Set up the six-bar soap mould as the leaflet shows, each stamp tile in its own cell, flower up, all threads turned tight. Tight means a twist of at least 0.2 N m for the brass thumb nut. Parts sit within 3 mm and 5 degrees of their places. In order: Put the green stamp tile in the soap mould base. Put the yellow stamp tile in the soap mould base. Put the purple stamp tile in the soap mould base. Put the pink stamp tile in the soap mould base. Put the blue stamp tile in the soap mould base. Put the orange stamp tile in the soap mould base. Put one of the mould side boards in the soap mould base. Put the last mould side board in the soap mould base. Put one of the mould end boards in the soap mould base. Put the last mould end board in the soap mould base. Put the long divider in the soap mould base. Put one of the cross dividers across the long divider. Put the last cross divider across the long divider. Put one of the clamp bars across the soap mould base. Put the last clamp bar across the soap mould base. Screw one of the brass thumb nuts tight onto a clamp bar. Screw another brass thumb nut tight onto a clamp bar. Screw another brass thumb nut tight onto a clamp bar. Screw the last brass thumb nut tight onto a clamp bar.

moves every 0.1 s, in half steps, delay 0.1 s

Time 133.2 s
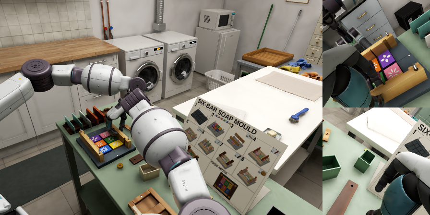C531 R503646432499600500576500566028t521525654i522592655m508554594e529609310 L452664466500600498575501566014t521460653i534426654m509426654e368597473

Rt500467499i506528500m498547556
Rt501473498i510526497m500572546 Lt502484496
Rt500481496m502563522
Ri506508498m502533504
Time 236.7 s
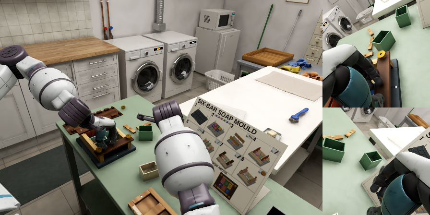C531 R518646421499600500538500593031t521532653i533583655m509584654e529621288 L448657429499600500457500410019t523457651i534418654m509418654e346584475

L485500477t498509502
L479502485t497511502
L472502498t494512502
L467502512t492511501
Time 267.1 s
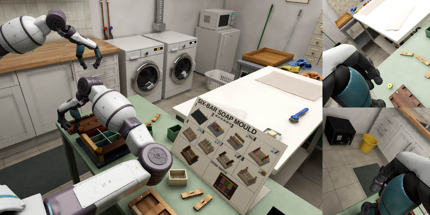C531 R401656463499600500402499520021t531542651i534584655m509583655e500638386 L412599515500600500412500452031t521468653i534417655m509417654e289590475

R533502512t488495501
R532504494t491490502
R525502484t495488502
R517502479t499487503
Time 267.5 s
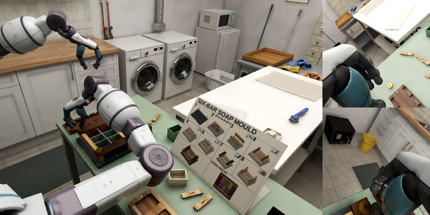C531 R407657464499600500402499520024t514539651i534584655m509583655e502639383 L413599516500600500412500453031t521468653i534417655m509417654e289590475

R516502477t504489502
R513500479t506492502
R513498485t507496501
R508500493t504501500
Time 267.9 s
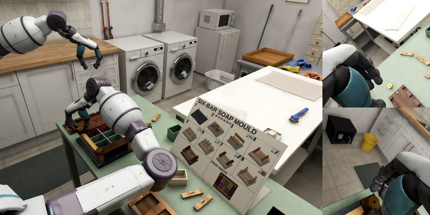C531 R410657460499600500402499519035t519528654i534584655m509583655e505640379 L413599515500600500412500453031t521468653i534417655m509417654e289590475

Rt502504500
hold
Rt500503500
R498500500
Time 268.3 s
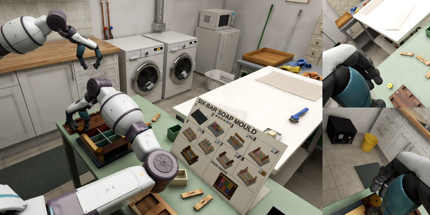C531 R411657460499600500402499519032t521531654i534584655m509583655e505640379 L413599516500600500412500452031t521468653i534417655m509417654e289590475

R486500501e495490508
R472500498
R471498488
R473500478t501507499
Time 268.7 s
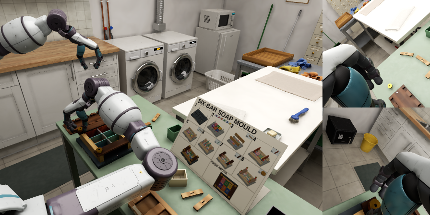C531 R407657459500600500402500520039t520523655i534584655m509583655e504638381 L413599516500600500412500453031t521468653i534417655m509417654e289590475

R469500484t502512498
R464500498t501514498
R471500520t499514497
R484502535t498510498
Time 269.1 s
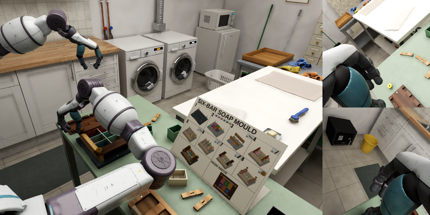C531 R401656457499600500402500520031t524532654i534584655m509583655e503638382 L413599515500600500412500452031t521468653i534417655m509417654e289590475

R505502542t495506498
R520502539
R529500524t497498500e502494498
R530500506t499494502i500501500m501501500
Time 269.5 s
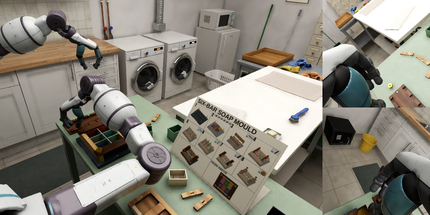C531 R403657465499600499402499519023t521540651i534584655m509583655e499638386 L413599516500600500412500452031t521468653i534417655m509417654e289590475

R525500492t500488502i500504500m501505500
R519502483t501484502i500505500m500506500
R509502483t503483502
R499502482t506486502
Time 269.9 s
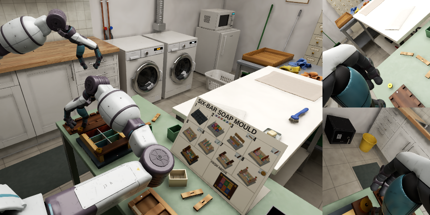C531 R407657464499600500402499519037t517530653i534588655m509588655e502638383 L412599516500600500412500452031t521468653i534417655m509417654e289590475

R492500473t505492501
R488498465t504497500
R474498466t503501500
R470500474t501503499
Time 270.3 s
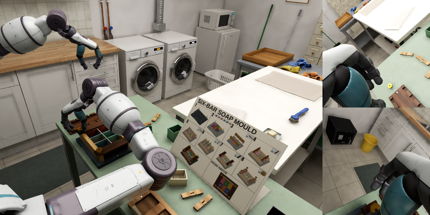C531 R405657458499600500402499519049t523519654i534589655m509589655e504639381 L413599515500600500412500453031t521468653i534417655m509417654e289590475

R503500486t499506500e509496489
R544500501t498506500e520496475
R552500533t498505500e504498494
R530502562e482498523
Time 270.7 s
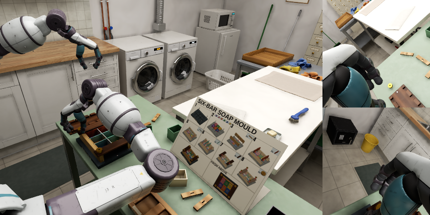C531 R408657456500600500402499519044t522525654i534589655m509589655e506638378 L412599515500600500412500452031t521468653i534417655m509417654e289590475

R488500559
R458500535
R472500498
R502498470
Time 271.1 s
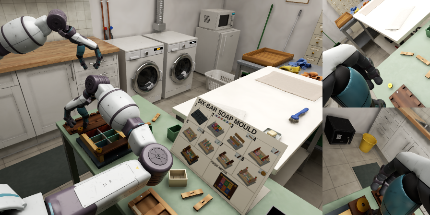C531 R405657466499600499402499519042t522526654i534589655m509589655e501638385 L412599516500600500412500452031t521468653i534417655m509417654e289589475

R509498456
R495500456
R475500460t510502501e509496491
R464498470t509506500
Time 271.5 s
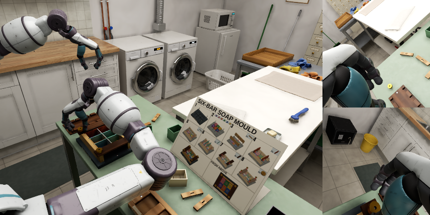C531 R405657457499600500402499519049t519520654i534589655m509589655e504639381 L413599515500600500412499453031t521468653i534417655m509417654e289590475

R497498482t506509499
R540502495t501505499i499497500m500498500
R549502515t498504500i499494500m500494500
R530500532t497504500
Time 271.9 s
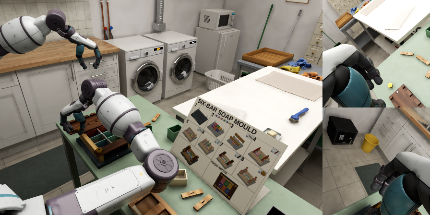C531 R408657456500600500402500519039t524528653i534587655m509588655e506639378 L412599516500600500412500452031t521468653i534417655m509417654e289590475

R508500525
R499500510i500498499m500498499
Rt500506499i500497499m500497499
Rt500501500i501501500m501500500
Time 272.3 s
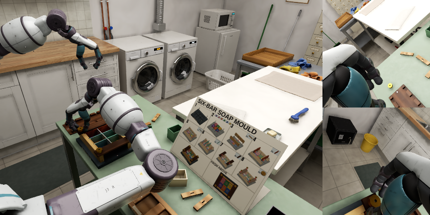C531 R410657460499600500402499519030t522532653i533582655m509583654e505639379 L412599516500600500412500452031t521468653i534417655m509417654e289590475

Rm500501500
hold
R498500500500504500500t500502500i500496500m500497500
R498500500500508500500t500505500i500494500m500496500
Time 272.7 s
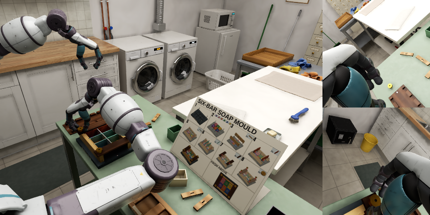C531 R411657460499600500402499521029t522533653i534583655m509583654e505639379 L413599516500600500412500452031t521468653i534417655m509417654e289590475

R500500498500508500500m500496500
Rt500499500i500494500m500495500
R500500500500502500500i500494500
Rt500498500i500494500m500496500
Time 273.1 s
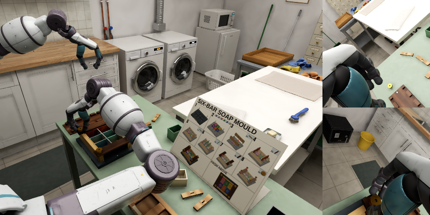C531 R411657459499600500403499524021t521535653i534576655m509578654e506639378 L413599515500600500412500453031t521468653i534417655m509417654e289590475

R500500500500508500500i499499500m500495500e504492494
R500502500500520500500m500495500e511488487
R502500500500532500500t500502500i499497499m500500499
R502502500500540500500t501513497i499491497m500496497
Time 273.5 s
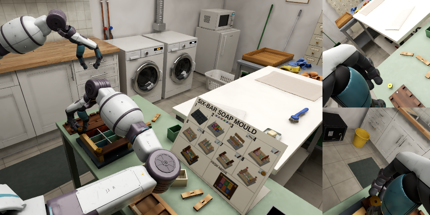C531 R410657460500600500406500534021t521533653i533574655m509574655e507638377 L413599516500600500412500452031t521468653i534417655m509417654e289589475

R502502500500544500500t502523494i498487496m499491496
R502500500502546500500t503529490i497484494m499487494
R502500500502548500500t504525492i497487495m499488495e515476479
R502500502502546500500t505526491i497486495m499487494
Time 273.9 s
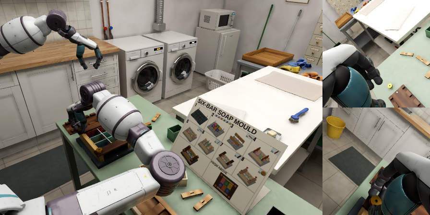C531 R410657459500600499422500563016t519537653i534571655m509575654e510635372 L413599515500600500412500453031t521468653i534417655m509417654e289590475

R502500502500546500500
R502500502500548500500t507526491
R502500502500548500500
R502500502502546500500e500474502
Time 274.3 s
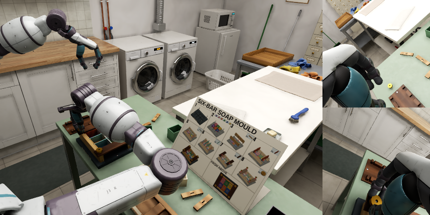C531 R410657459499600499453500588015t518537652i534571655m508575654e512630371 L412599515500600500412500452031t521468653i534417655m509417654e289590475

R504500502502546498500
R504500500500546498500
R502500500500546498500
R502500500500548498500t510526492
